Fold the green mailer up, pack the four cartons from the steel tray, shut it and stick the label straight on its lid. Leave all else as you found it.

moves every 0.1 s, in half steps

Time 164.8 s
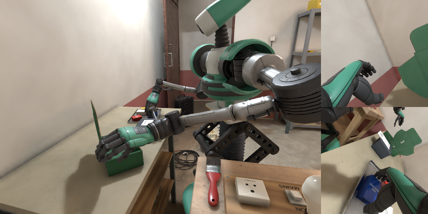C519 R478609542475597505481500402086t515497624i521598626m504598625r487599622l472598606e572580562 L456576361431571485556566550062t515492624i521415625m503415625r488414621l472412609e568529333

R500514500t500506500i500496500m500495500r500495500l500496502
Rt500507500i500495500m500495500r500495500l500496502
Rt500507500m500495500r500495500l500496502
Rt500506500i500496500m500495500r500495500l500496501
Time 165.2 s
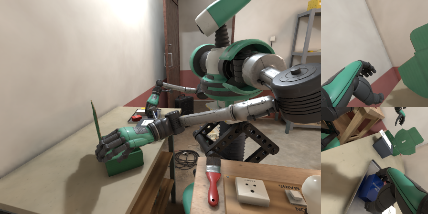C519 R478611542475597505481500402074t515504624i521593626m504593625r487593622l472593608e572580562 L456576361431571485556566550062t515492624i521415625m503415625r488414621l472412609e568529333

Rt500502500i499500500m501500500r500494500l500496501
Rt500506500i500498500m500499500r500496500
Rt500512501i500496501m500498500r500499500
Rt500514500i500494500m500497500
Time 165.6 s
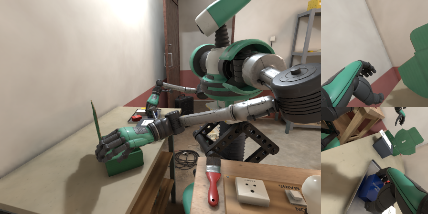C519 R478611542475597505481500402071t516505624i521592625m504592625r487591622l473585610e572580562 L456576361431571485556566550062t515492624i521415625m503415625r488414621l472412609e568529333

hold
Rm500496500
Rt499512500i500494501r501498500
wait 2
R500480500
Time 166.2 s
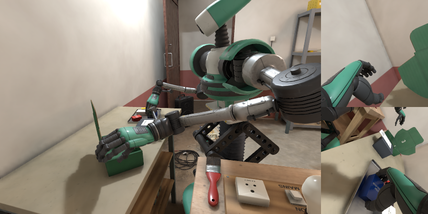C519 R478611542475597505481500402070t515507625i521592626m504592625r488591622l473585610e572580562 L456576361431571485556566550062t515492624i521415625m503415625r488414621l472412609e568529333

R499456498
R495422494
R492404483
R476410455500494500500
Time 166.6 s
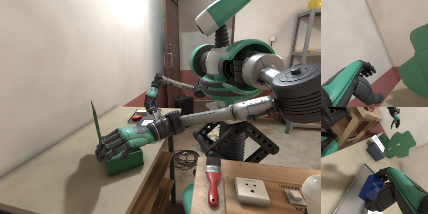C519 R477596540475597505481500402070t515507625i521592626m504592625r488591622l473585610e568578565 L456576361431571485556566550062t515492624i521415625m503415625r488414621l472412609e568529333

R461434429500486500500
R448464409500482500500e411490505
R443484403500480500500e409496489 Le497494500
R442494398498480501500
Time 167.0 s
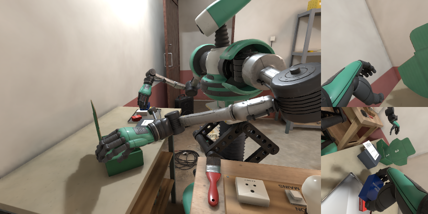C519 R467589522475597503493501400070t515507625i521592626m504592625r488591622l473585610e552575567 L456576361431571485556566550062t515492624i521415625m503415625r488414621l472412609e568528333

R442494398498480501500
R443496395498480501500
R443496395498480501500
R443496395498480501500
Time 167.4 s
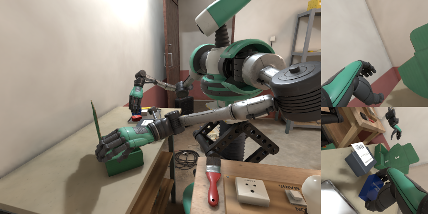C519 R455588501475597499507501400070t515507625i521592626m504592625r488591622l473586610e533575559 L456576361431571485556566550062t515492624i521415625m503415625r488414621l472412609e567528333

R443494395498480501500
R443494395498480501500
R443496395498480501500
R447498392498480501500
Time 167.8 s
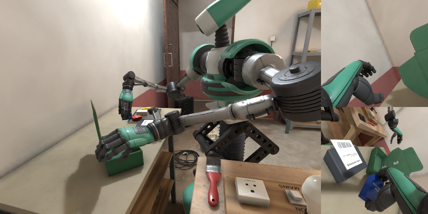C519 R444587480476597495520501402070t515507625i521592626m504592625r488591622l473586610e516572544 L456576361431571485556566550062t515492624i521415625m503415625r488414621l472412609e567528333

R455498388498480501500
R475502385498478501500
R497508384500478503500
R520514384498480501500
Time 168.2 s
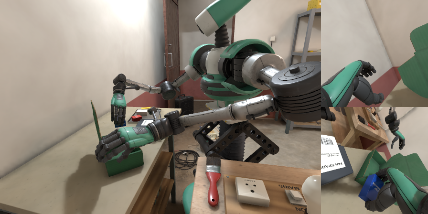C519 R440588458476597492534501406070t515507625i521592626m504592625r488591622l473586610e506567528 L456576361431571485556566550062t515492624i521415625m503415625r488414621l472412609e567528333

R534516386498482501500
R542518390498484501500e494498452
R541516398498488501500e494496456
R526510435
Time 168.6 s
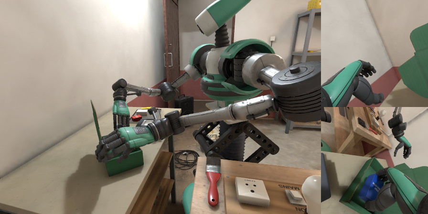C519 R448592437477597489544500410070t515507625i521592626m504592625r488591622l473586610e504567517 L456576361431571485556566550062t515492624i521415625m503415625r488414621l472412609e567528333

hold
R502498499498500501500
hold
hold
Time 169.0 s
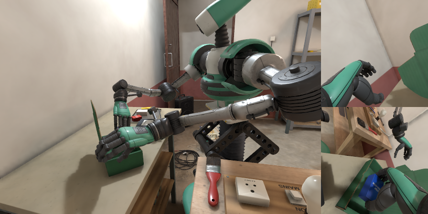C519 R449592435477597489544500410070t515507625i521592626m504592625r488591622l473586610e504567515 L456576361431571485556566550062t515492624i521415625m503415625r488414621l472412609e567528333

R500516497500498500500
R502534493500496500500
R504556495
R502568499
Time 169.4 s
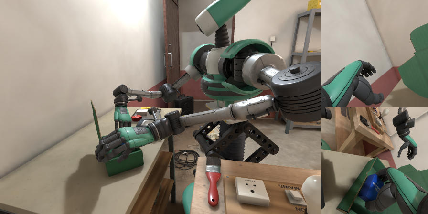C519 R449598434477597488545500411070t515507625i521592626m504592625r488591622l473586610e505568515 L456576360431571485556566550062t515492624i521415625m503415625r488414621l472412609e567528333

R500568503
R500558503
R500540500
R502526499t500509500i499495500m501497500r500498500
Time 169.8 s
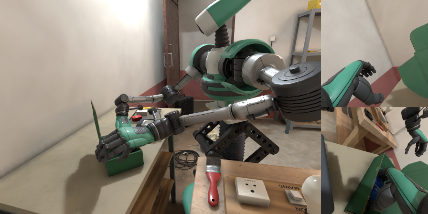C519 R449610434477597488545500411070t515507625i521592626m504592625r488591622l473587610e508572514 L456576361431571485556566550062t515492624i521415625m503415625r488414621l472412609e567528333

R502512499t500503500i500498500m500499500r500499500l500501500
Rt500499500i500501500m500501500r500501500
Rt500499500i500502500m500502500r500502500
Rt500499500i500502500m500502500r500503500l500502499
Rt500498500i500502500m500502500l500502499
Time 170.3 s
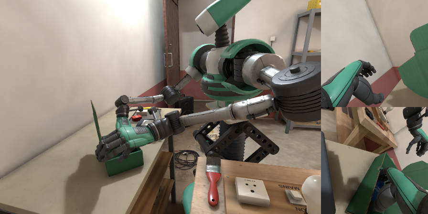C519 R449611434477597488545500411074t515504624i521593626m504593625r487593622l473588610e508572514 L456576361431571485556566550062t515492624i521415625m503415625r488414621l472412609e567528333

hold
Ri500500501m499500500l500499500
Rt500497500i500499500m500499500l500502500
Rl500503499
Rl500504499
Rl500504498
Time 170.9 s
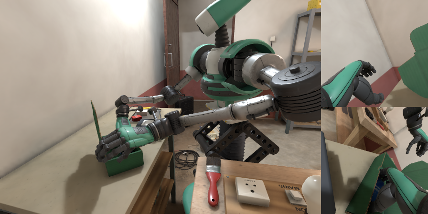C519 R449611434477597488545500411078t515500625i521594626m504594625r487594622l472592608e508572514 L456576361431571485556566550062t515492624i521415625m503415625r488414621l472412609e567528333

hold
Rl500502499
R500486500
R500462500
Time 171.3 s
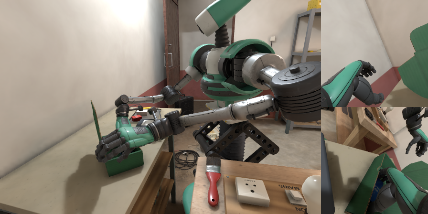C519 R449610434477597488545500411078t515500625i521594626m504594625r487594622l473593608e508572514 L456576361431571485556566550062t515492624i521415625m503415625r488414621l472412609e567528333

R500434500
R504414502
R496410518
R481420547
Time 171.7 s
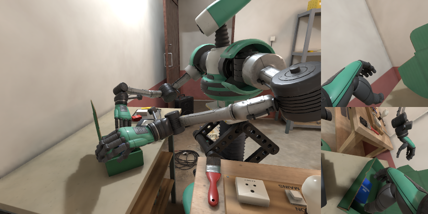C519 R448594437476596488545500411078t515500625i521594626m504594625r487595622l473593608e505568516 L456576360431571485556566550062t515492624i521415625m503415625r488414621l472412609e567528333

R464446575500508500500r500499500
R456474591501522504500
R457494598502536506500
R462502602503548508500
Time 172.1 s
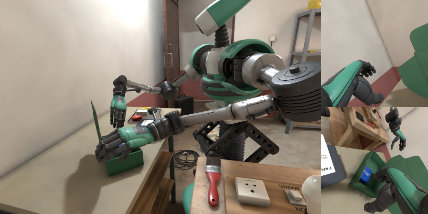C519 R440589455472596493529502404078t515500625i521594626m504594625r487594622l473593608e505567526 L456576361431571485556566550062t515492624i521415625m503415625r488414621l472412609e567528333

R473506603503554510500
R490510606504556512500
R507512608504556512500
R519514607503556510500
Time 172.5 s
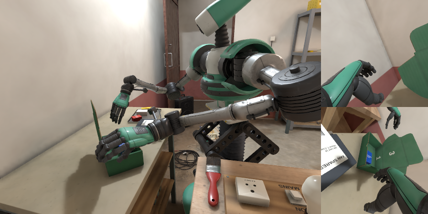C519 R438590474466594506495504400078t515500625i521594626m504594625r488594622l473593608e515572542 L456576361431571485556566550062t515492624i521415625m503415625r488414621l472412609e567528333

R526516603503556510500
R528516602504556509500
R529516604504558509500
R527514605504558509500
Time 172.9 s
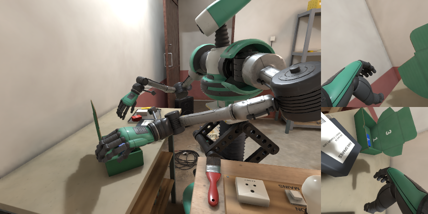C519 R443594498465591524451504413078t515500625i521594626m504594625r488594622l473593608e530575556 L456576361431571485556566550062t515492624i521415625m503415625r488414621l472412609e567528333

R526516603506556511500
R526516603506556511500e571506534
R526516603503556510500
R525516605503556510500
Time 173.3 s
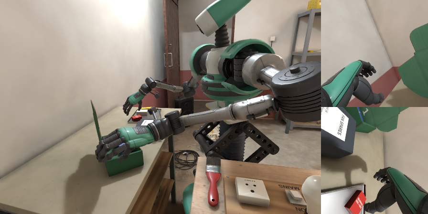C519 R449597520471588538422501438078t515500625i521594626m504594625r487594622l473593608e545576564 L456576361431571485556566550062t515492624i521415625m503415625r488414621l472412609e567528333

R519512584503546508500
R511508544
R504502512503508500500
R500502500
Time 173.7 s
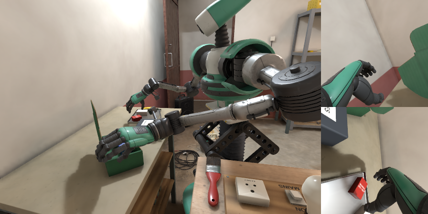C519 R451598529475587543413499451078t515500625i521594626m504594625r487594622l473593608e551576566 L456576361431571485556566550062t515492624i521415625m503415625r488414621l472412609e567528333

hold
R500504500
R501520502499500498500
R501540502
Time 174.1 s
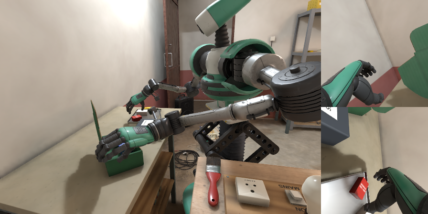C519 R451601529476587543413500451078t515500625i521594626m504594625r487594622l473593608e551576566 L456576361431571485556566550062t515492624i521415625m503415625r488414621l472412609e567528333

R501554502
R501556502502500499500t500502500i500498500m500497500r500497500l500496501
R501546502t500504500i500496500m500495500r500495500l500494501
R500530500t500504500m500495500r500495500l500494501
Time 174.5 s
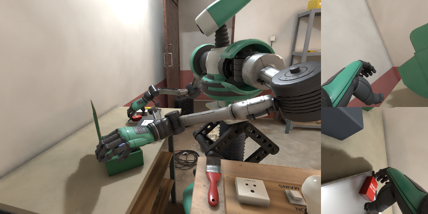C519 R451610529476587544413501451073t515503625i521591626m504590625r488590622l474585610e554578564 L456576361431571485556566550062t515492624i521415625m503415625r488414621l472412609e567528333

R502514499t500504500i500496500m500495500r500495500l499499499
Rt500504500i500496500m500495500r500495500l499502499
R500500500t500504500i500496500m500495500r500495500l499503498
Rt500504500i500496500m500495500r500495500l499503498
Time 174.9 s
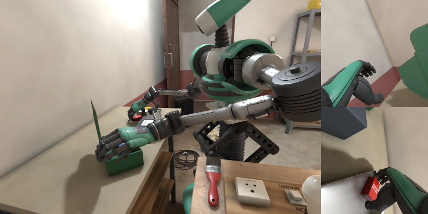C519 R451612529476587544413501451063t515507624i521586626m504584625r488584622l474582611e555579564 L456576361431571485556566550062t515492624i521415625m503415625r488414621l472412609e567528333

Rt500504500i500496500m500495500r500495500l499503498
Rt500504500i500496500m500495500r500495500l499508498
Rt500504500i500496500m500499500r500495500
Rt500499500i500495500r500495500
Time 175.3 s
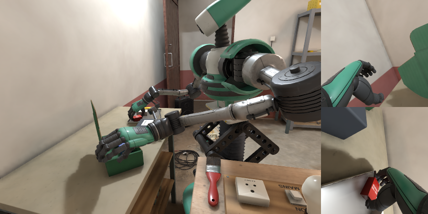C519 R451612529476587544413501451058t515509625i521582626m504582626r488578622l473589609e554579564 L456576361431571485556566550062t515492624i521415625m503415625r488414621l472412609e567528333

Rt500501500i500500499m500499500r500498500
Rt500506500i500499500m500497500
Rt500512499i500497499m500497499
Rt501513499i500495500m500496499
hold
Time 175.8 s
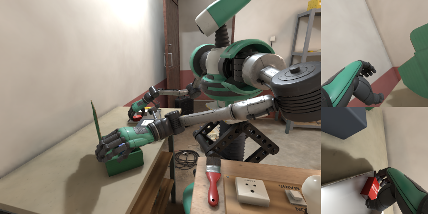C519 R451612529476587544413501451056t515511624i521582625m504582625r488577622l472590609e555579564 L456576361431571485556566550062t515492624i521415625m503415625r488414621l472412609e567528333

R500488500t500512499i500493500m500494499r500498500
R500470500
R498440497
R497412490
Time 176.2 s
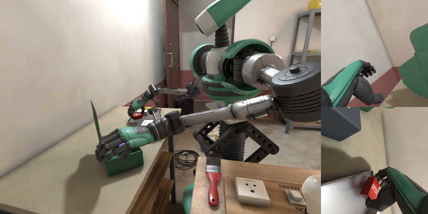C519 R451606529476587544413501451056t516511624i521582625m504581626r488575622l473590609e553578565 L456576361431571485556566550062t515492624i521415625m503415625r488414621l472412609e567528333

R493404470500490500500
R483420442499472498500
R474448417499456498500
R469472403500450500500
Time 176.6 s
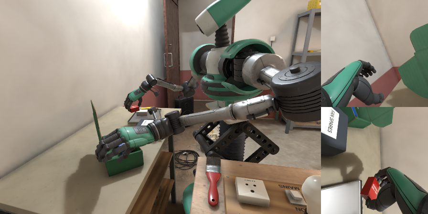C519 R448591518470587539422501437056t516511624i521582625m504581626r488575622l472590609e543575564 L456576361431571485556566550062t515492624i521415625m503415625r488414621l472412609e567528333

R468486396500448500500
R469492393498448501500
R466494393497448500500
R467496394497448500500
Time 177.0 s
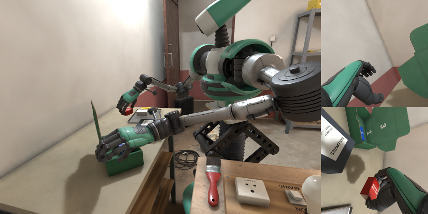C519 R442588500459587528445501417056t516511624i521582625m504581626r488575622l472590609e531575557 L456576361431571485556566550062t515492624i521415625m503415625r488414621l472412609e567528333

R466494393498448501500
R466494393498450501500
R467494394500450500500
R471496393499448498500e442488428
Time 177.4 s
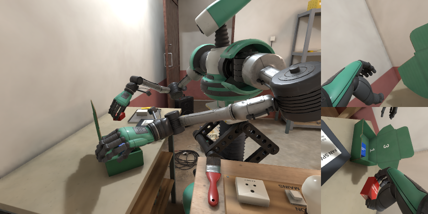C519 R435587478452587512477501403056t516511624i521582625m504581626r488575622l472590609e518573546 L456576361431571485556566550062t515492624i521415625m503415625r488414621l472412609e567528333

R479502390497448500500
R488506389497448500500
R499510390498450501500
R507514391500450500500
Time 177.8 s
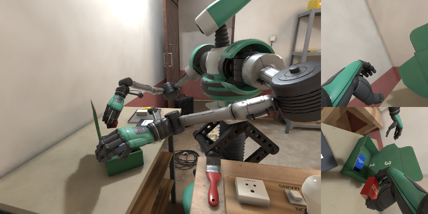C519 R431588453451587492517501401056t516511624i521582625m504581626r488575622l472590609e508569531 L456576361431571485556566550062t515492624i521415625m503415625r488414621l472412609e567528333

R512518390500454500500t498512499
R512516390498464501500
R512512413498476501500
R509506456
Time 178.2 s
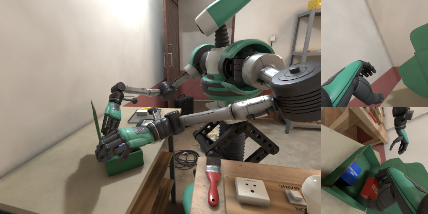C519 R434591431455587480542501409055t514511624i521582625m504581626r488575622l472590609e503565515 L456576360431571485556566550062t515492624i521415625m503415625r488414621l472412609e567528333

hold
hold
R500498503t501512499
R500502500
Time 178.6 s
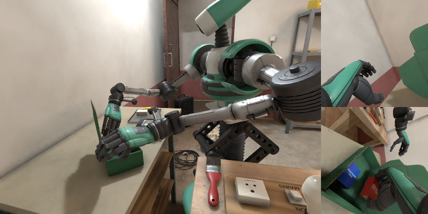C519 R434592430455587479543500410055t514511624i521582625m504581626r488575622l472590609e503565515 L456576361431571485556566550062t515492624i521415625m503415625r488414621l472412609e567528333

R501514502
R504532505500498500500
R504554505
R502568503
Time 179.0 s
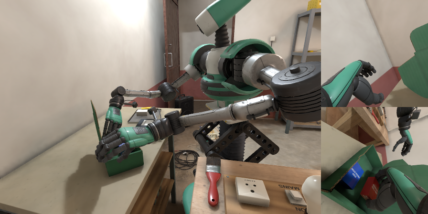C519 R434596430455587479544500410056t515511624i521582625m504581626r488575622l472590609e504567515 L456576360431571485556566550062t515492624i521415625m503415625r488414621l472412609e567528333

R501568502
R503558500
R502540499
R502526499t500509499i499495499m500496499
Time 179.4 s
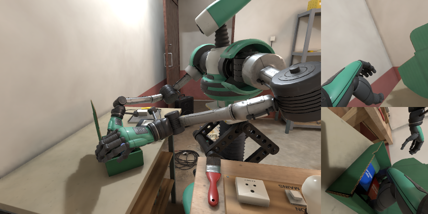C519 R435610430455587479544500410056t515511624i521582625m504581626r488575622l472590609e507570514 L456576361431571485556566550062t515492624i521415625m503415625r488414621l472412609e567528333

R500510500t500503500i500498500m500498500
Rt500499500i500501500m500501500r500501500
Rt500499500i500502500m500502500r500502500l500501499
Rt500498500i500502500m500502500r500503500l500502499
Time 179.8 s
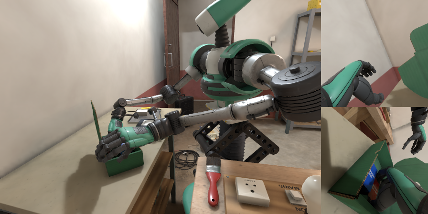C519 R435611430455587478544500410059t515509624i521583625m504583626r487576622l473590609e507571513 L456576361431571485556566550062t515492624i521415625m503415625r488414621l472412609e567528333

Rt500498500i500502500m500503500r500503500l500504499
Rt500497500i500503500m500503500r500503500
Ri500502500l499503499
Rl500499500
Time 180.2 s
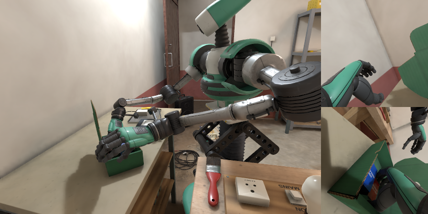C519 R435611430455587479544500410064t515507624i521586625m504586626r487579621l472591608e507571513 L456576361431571485556566550062t515492624i521415625m503415625r488414621l472412609e567528333

Rl500497501
Rt500498500l500496501
Rl500497501
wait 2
R500476500
R500448500
